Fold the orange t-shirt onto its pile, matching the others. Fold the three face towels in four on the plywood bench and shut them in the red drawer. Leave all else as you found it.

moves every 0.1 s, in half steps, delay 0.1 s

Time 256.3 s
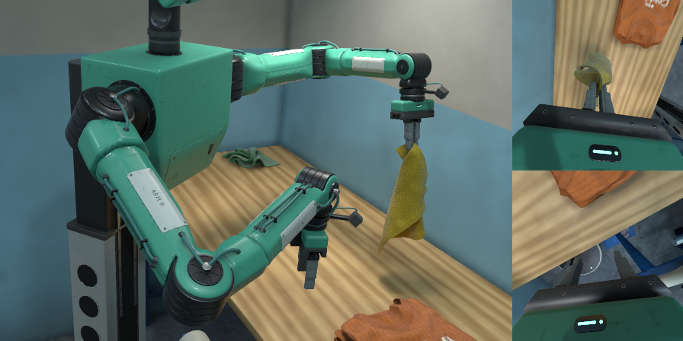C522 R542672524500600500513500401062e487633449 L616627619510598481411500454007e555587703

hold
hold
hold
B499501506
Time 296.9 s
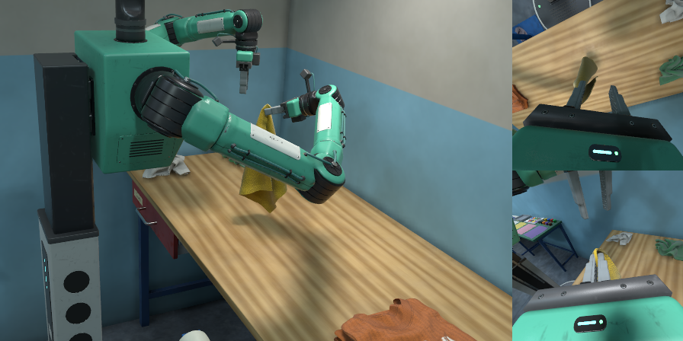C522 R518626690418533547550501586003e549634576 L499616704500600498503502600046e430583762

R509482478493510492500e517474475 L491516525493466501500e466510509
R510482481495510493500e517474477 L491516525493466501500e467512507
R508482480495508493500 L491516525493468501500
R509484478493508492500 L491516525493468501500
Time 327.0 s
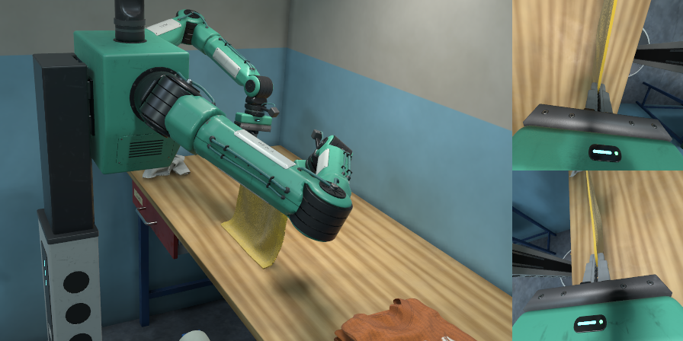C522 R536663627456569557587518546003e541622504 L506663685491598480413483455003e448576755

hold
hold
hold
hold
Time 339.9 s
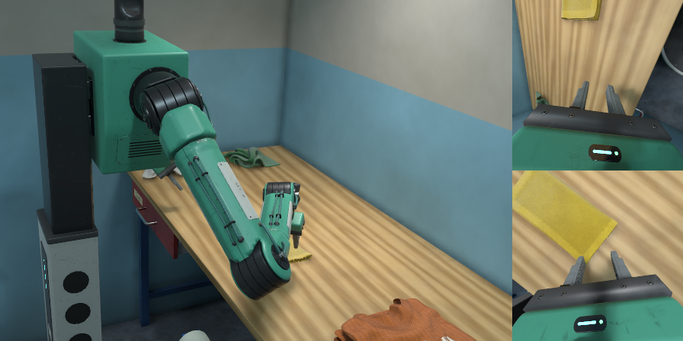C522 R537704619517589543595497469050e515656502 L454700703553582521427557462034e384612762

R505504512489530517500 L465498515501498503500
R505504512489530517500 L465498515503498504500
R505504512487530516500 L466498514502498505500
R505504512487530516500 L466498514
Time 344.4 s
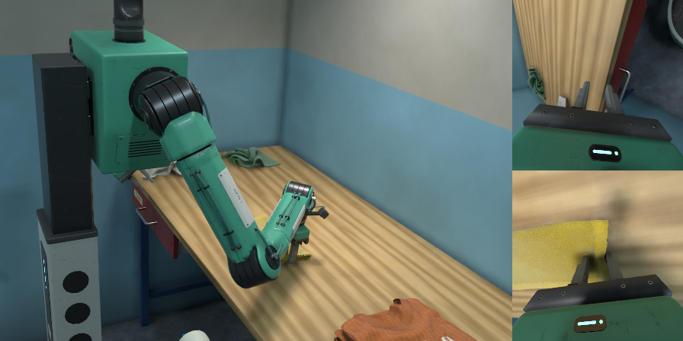C522 R540723631495599510546511412032e513674538 L419710719557577530432564464031e360597756

R495504504504500502500
R496504503504500502495
R495504504504500502500
R495504502504500502495
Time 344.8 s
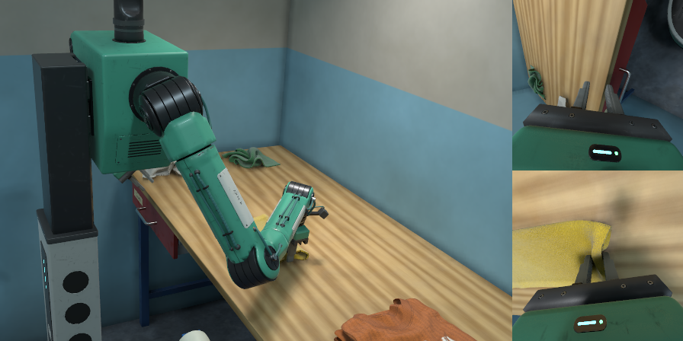C522 R540723633493599512546514412022e512674538 L419710719557577530432564464031e360597756

R494504503505500503500
R496504503505500503495
R496504503505500503500
R496504503504500502494
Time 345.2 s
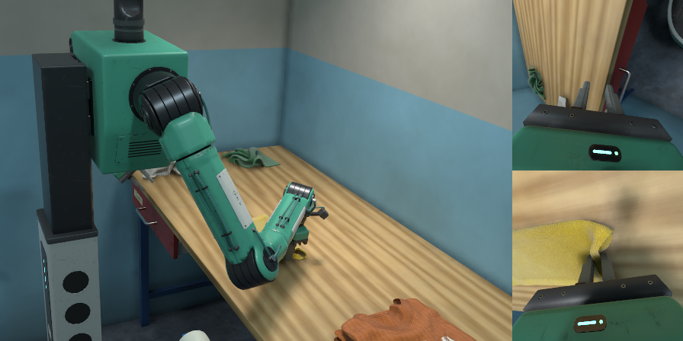C522 R539723634492598516546518413014e511674537 L419710719557577530432564464031e360597756

R495504504
R494504503500500500494
R495504502500500500494
R496508498500500500495
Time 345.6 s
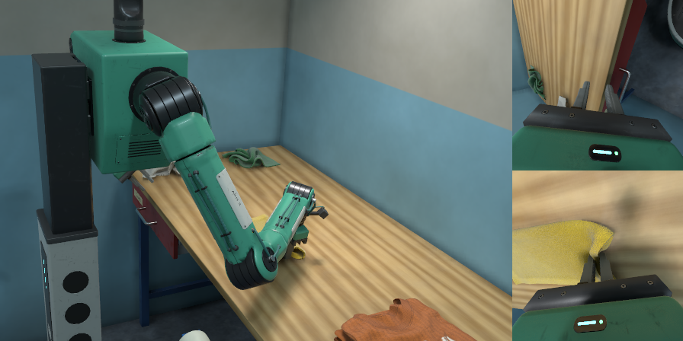C522 R538722635491598517545519413009e511675538 L419710719557577530432564464031e360597756

R498508499499500502495
R498508499499500502495
hold
hold
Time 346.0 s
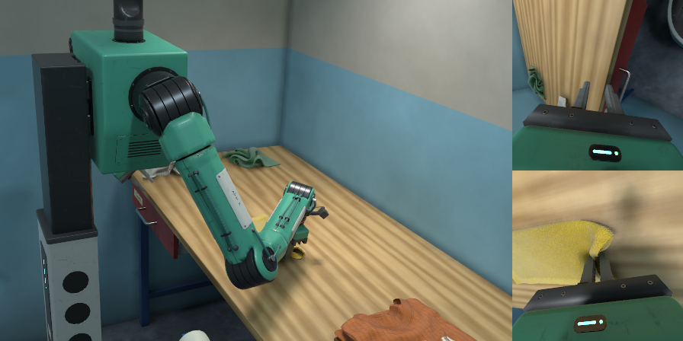C522 R538722635491598517545520413009e511675538 L419710719557577530432564464031e360597756

R495498502498500499500
R493490505496500498500
R494486508496500498500
R495482509496500498500
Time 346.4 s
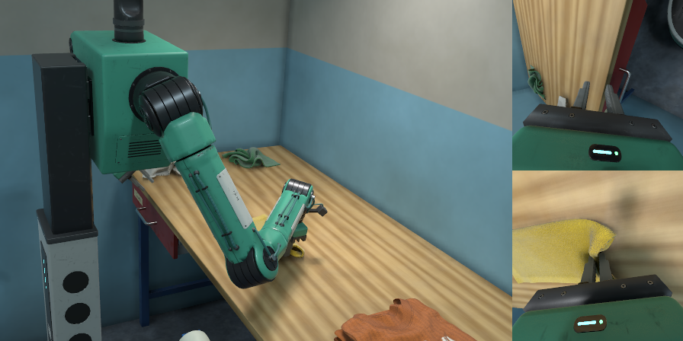C522 R538721636491598516545518413008e511675539 L419710719557577530432564464031e360597756

R494478508496500498500
R494476508497500496500
R494476508496500498500
R493476510496500498500
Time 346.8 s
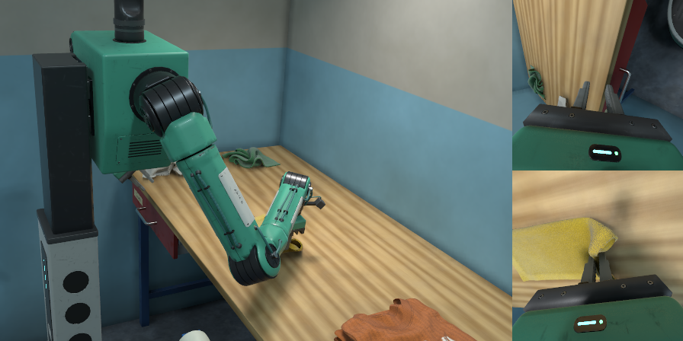C522 R537717638493599514546515412008e513675542 L419710719557577530432564464031e360597756

R491476513493500496500
R490476519489500494500
R487474525488500494500
R487474525489500494500
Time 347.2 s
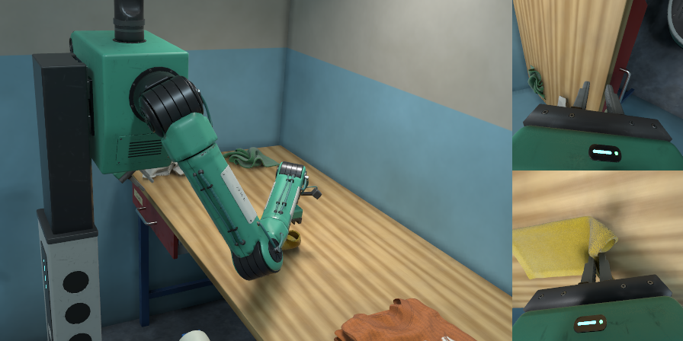C522 R535712642495600508546509412008e514674547 L419710719557577530432564464031e360597756

R485474524489500494500
R486474522488500494500
R484476526487500491500
R485480528487500491500
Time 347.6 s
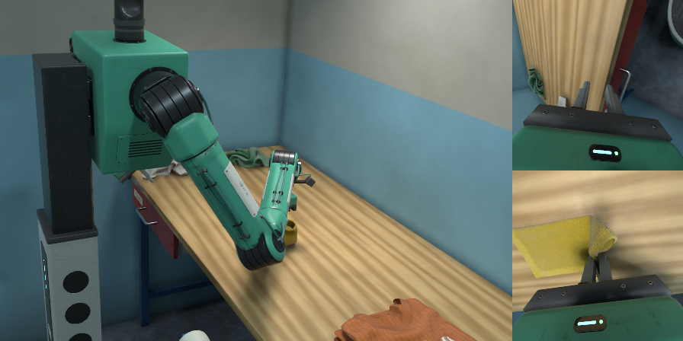C522 R532706648500600499546500411007e516673557 L420710719557577530432564464031e360597756

R483482527486500493500e520480551
R483482527486500493500e533470549
R485482528486500493500e535468550
R487484525488500494500e529470549
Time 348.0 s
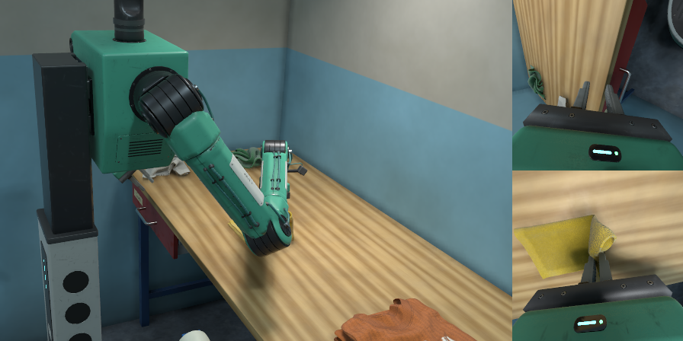C522 R528703654506599489546488412007e520670568 L419710719557577530432564464031e360597756

R490488515491500495500e517478532
Re507490513
hold
hold
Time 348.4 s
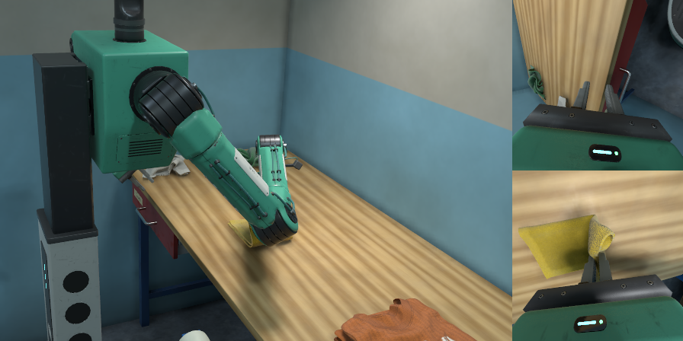C522 R526701657508598484546482413007e524665574 L419710719557577530432564464031e360597756

hold
R494502511495500497500e509488523
R487504525488500494500e517474545
R484504530484500492500e518466557
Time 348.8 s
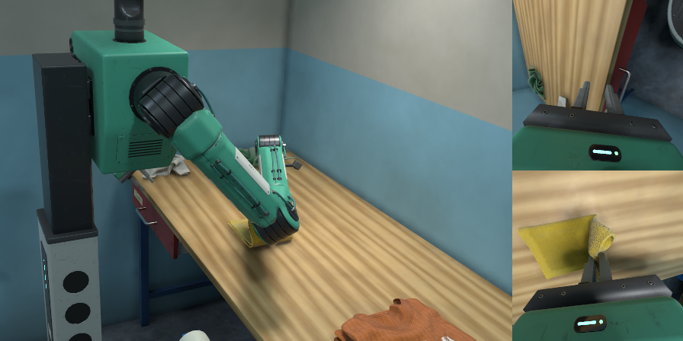C522 R526702659509598482545480413007e525665575 L419710719557577530432564464031e360597756

R482504529486500493500e513466557
R483504527486500493500e511466556
R484504526486500493500e508464558
R486508527488500494500e503466554
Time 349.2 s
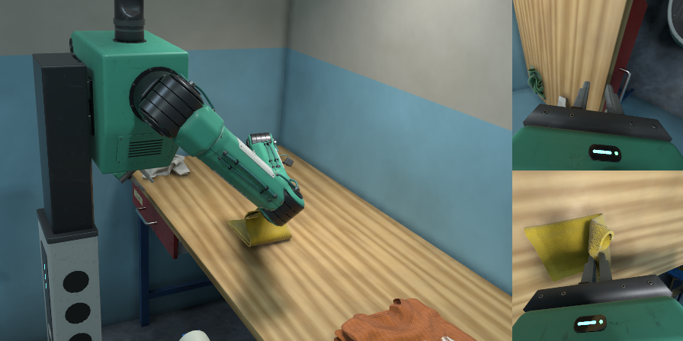C522 R522703666515595471544468416007e528658587 L419710719557577530432564464031e360597756

R486512527489500494500e499468554
R485516524489500494500e497468553
R486514522490500493500e495468554
R488514523490500493500e489470555
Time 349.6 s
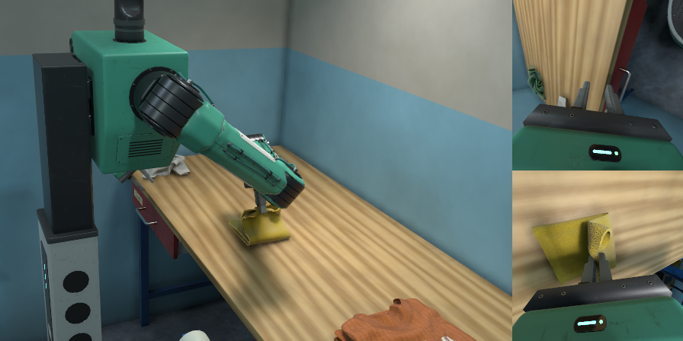C522 R519706672519591463542459419007e528651599 L420710719557577530432564464031e360597756

R488516523489500494500e484470557
R487518520489500494500e481470553
R488520519491500495500e478476550
R489520517493500496500e472486544
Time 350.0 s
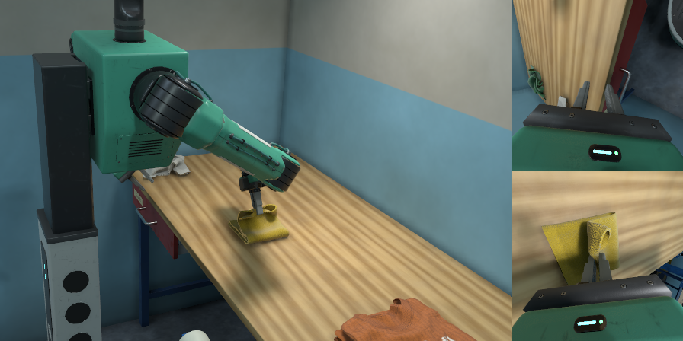C522 R516710677522587457540451423007e525644610 L419710719557577530432564464031e360597756

R492520516493500496500
R492520516491500495500
R490518515492500494500
R493510510
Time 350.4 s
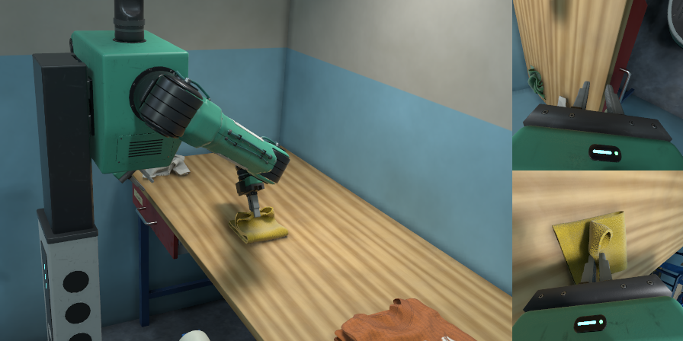C522 R514715681524584451539446426007e519643618 L420710719557577530432564464031e360597756

hold
hold
hold
hold
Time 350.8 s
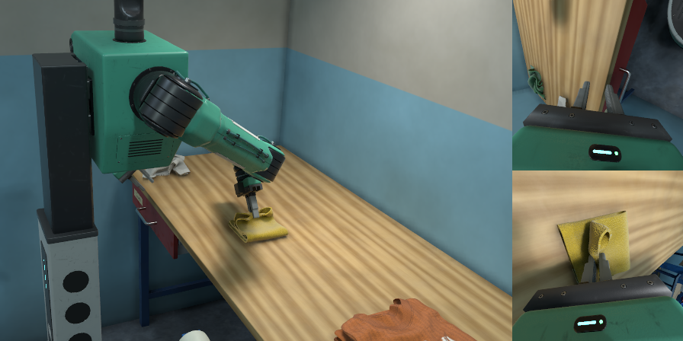C522 R514716682526583451538445426007e516643621 L420710719557577530432564464031e360597756

hold
hold
R497498496498500499510
R497498496498500499504
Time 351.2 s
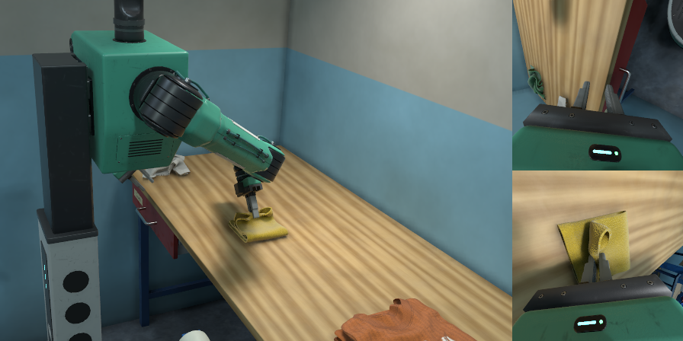C522 R514716682526583451538445426007e516643621 L419710719557577530432564464031e360597756

R499498497500500500507
hold
hold
hold
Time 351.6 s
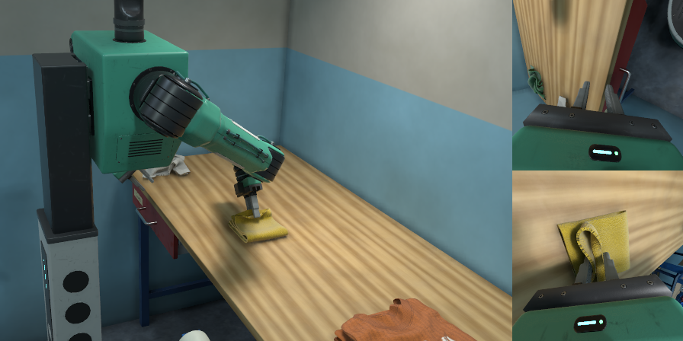C522 R514716682526583451538444426022e516643621 L419710719557577530432564464031e360597756

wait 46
R497498501502500501500
R493500510505500503500
R490502515509500505500
R489502517509500505500
R489502517509500505500
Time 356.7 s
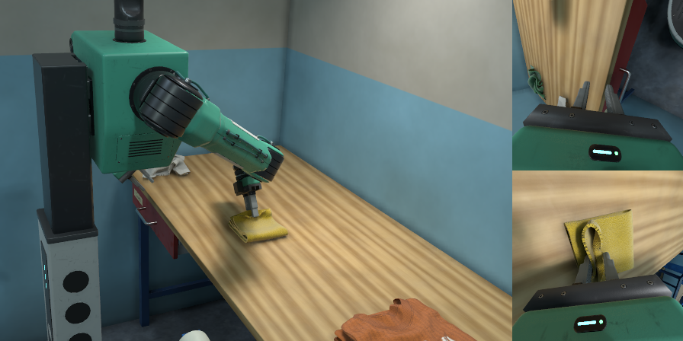C522 R512717685524586454539448424022e515643621 L419710719557577530432564464031e360597756

R488500519511500506500
R488500519511500506500
R488500519512500506500
R487500520513500505500
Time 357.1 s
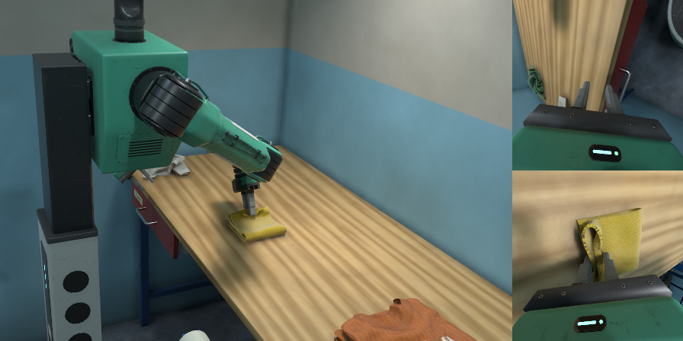C522 R510717689520590460541456421022e514643622 L419710719557577530432564464031e360597756

R489500521513500505500
R488500523512500506500
R486500522512500506500
R489492517514498507503
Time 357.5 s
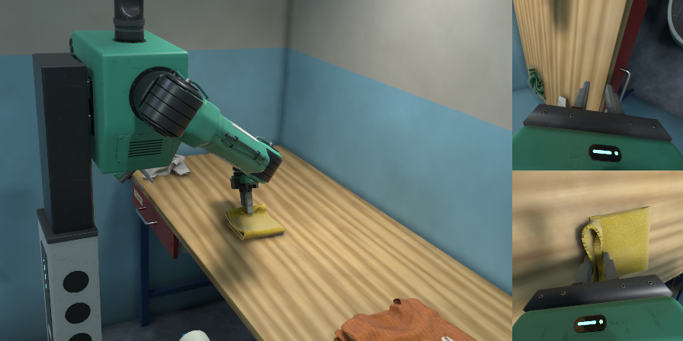C522 R507718694516594469543465417022e514644621 L419710719557577530432564464031e360597756

R493472510514498507500
R496458503514500507500e533490479
R497452501514500507500
R497452501514500507505
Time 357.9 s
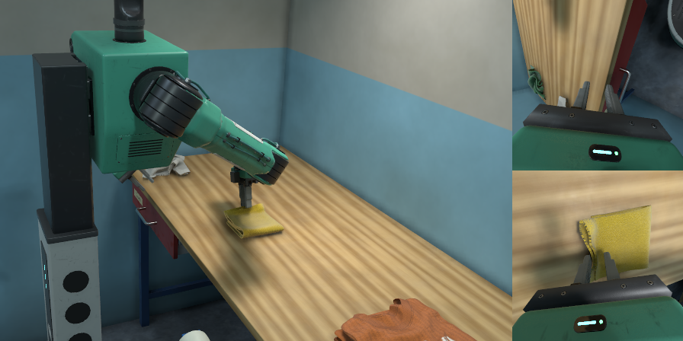C522 R506712697511597479545476414025e518643618 L420710719557577530432564464031e360597756

R497454501514500507500
R497462501511500506500
R498480499
hold
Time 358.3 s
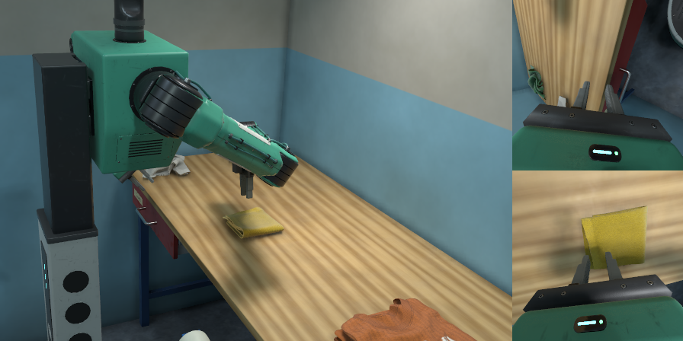C522 R506703697507599488546486412030e524642613 L420710719557577530432564464031e360597756

hold
R499498497
R499498497502500501503
R497500501504488502500
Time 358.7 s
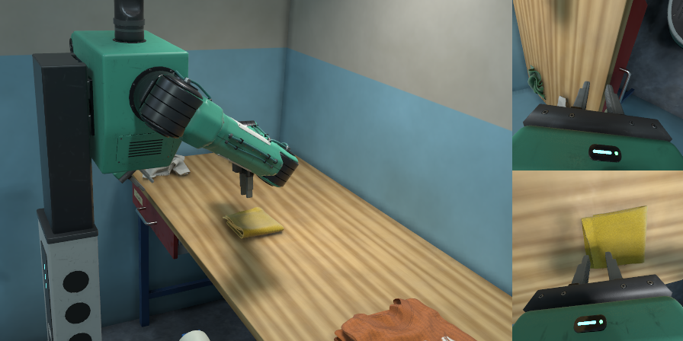C522 R506703698506599487546486412030e524642613 L419710719557577530432564464031e360597756

R496504503506474501505
R495504504506466501500
R495506504506464501504
R495506504508464502500
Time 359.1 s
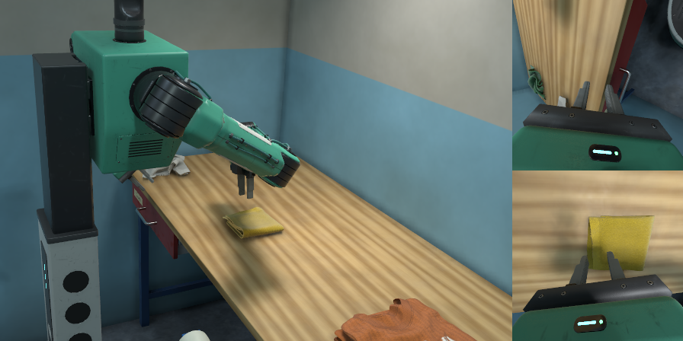C522 R505704699507599493562490422040e525642612 L419710719557577530432564464031e360597756

R497504505508464502503e511492497
R497504505508466502500
R495506504506466501503
R495506504506466501500
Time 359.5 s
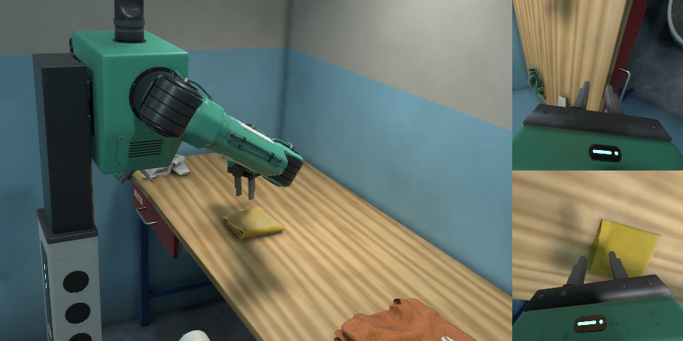C522 R504706700507600501580495441046e527641611 L419710719557577530432564464031e360597756

R495504504508464502504
R495504504508464502500
R495504504508466502503
R497504505506466501500
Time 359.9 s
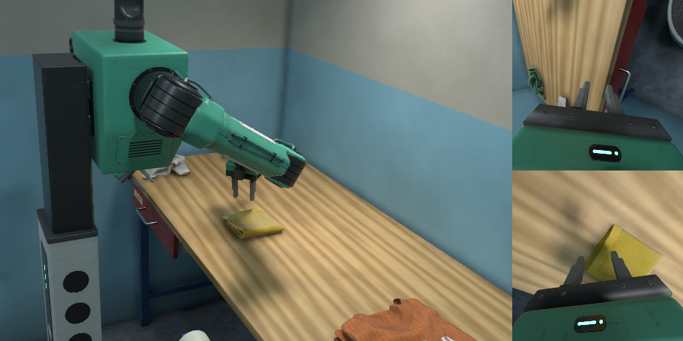C522 R503707702505600508593498464053e529641609 L419710719557577530432564464031e360597756

R497506505506464501503
R497506505508464502500e506494497
R495506504507466504503
R495504504507466504500
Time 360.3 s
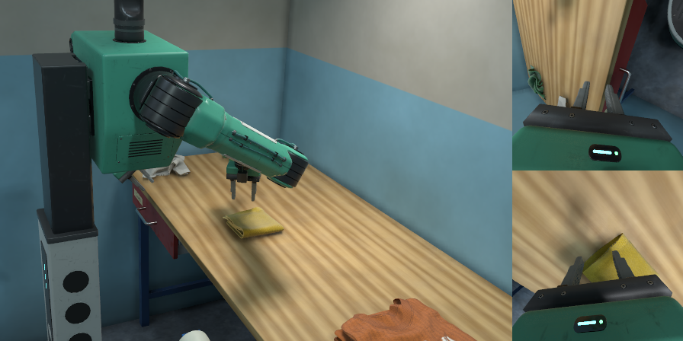C522 R503709704502599514599500489059e530640608 L420710719557577530432564464031e360597756

R495504504506466501504
R495504504506466501500
R495506504508466502503
R497506505508464502500
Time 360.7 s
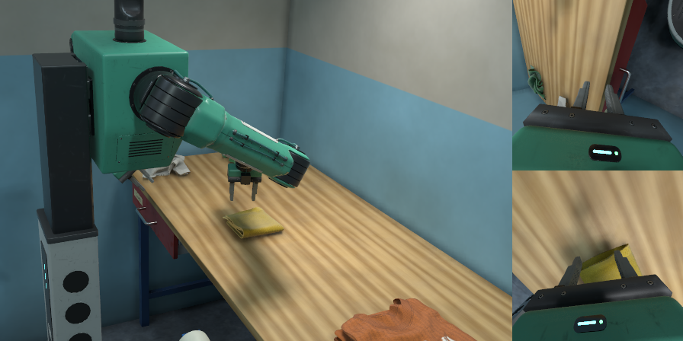C522 R502710705496598519599501515066e531640607 L419710719557577530432564464031e360597756

R496506503508464502503
R495504504508466502500
R495506504506468501500e500496504
R496514503504478500500
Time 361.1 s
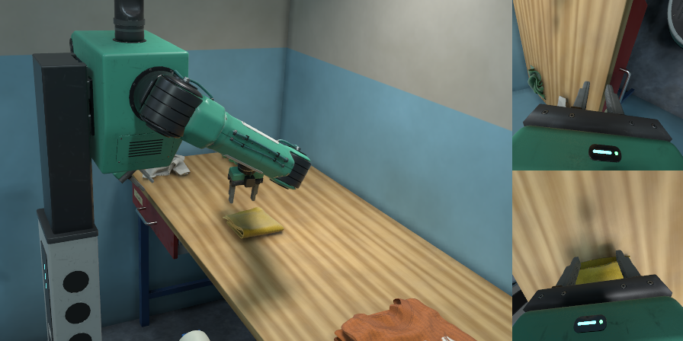C522 R502712707490597522592501540069e532640605 L420710719557577530432564464031e360597756

R498526499
R500532496
R500532496
R500532496500500500500
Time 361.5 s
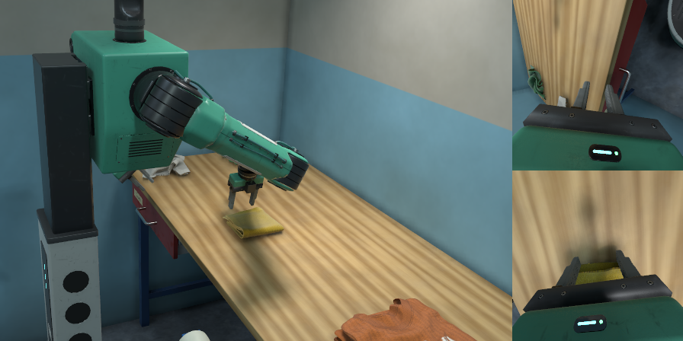C522 R502718707488597523589500546069e531642606 L419710719557577530432564464031e360597756

R500532496
R502520492
R504506488
R505500487
